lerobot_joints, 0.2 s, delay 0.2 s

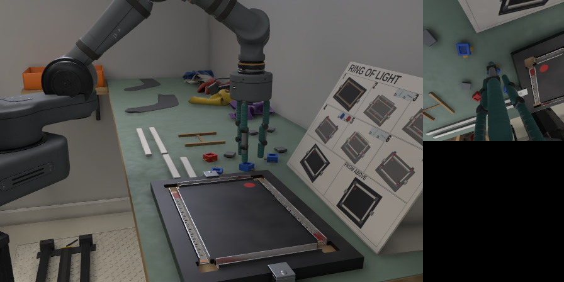R joints 9 43 36 89 -17 65 -45, 469 -348 46, 0 0 -100, -42 -91 0, 44. Torso joints 716. Base. Camera -425 -749 381, 83 47 -30, 50 -87 0
{"j1.pos": 9.1, "j2.pos": 42.8, "j3.pos": 36.1, "j4.pos": 88.6, "j5.pos": -17.5, "j6.pos": 64.6, "j7.pos": -44.8, "grip.pos": 34, "t1.pos": 716.2, "forward.pos": 0.0, "left.pos": 0.0, "turn_left.pos": 0.0}

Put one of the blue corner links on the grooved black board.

{"j1.pos": 8.8, "j2.pos": 43.3, "j3.pos": 36.7, "j4.pos": 89.2, "j5.pos": -16.8, "j6.pos": 63.0, "j7.pos": -44.7, "grip.pos": 34, "t1.pos": 716.1, "forward.pos": 0.0, "left.pos": -0.1, "turn_left.pos": 0.0}
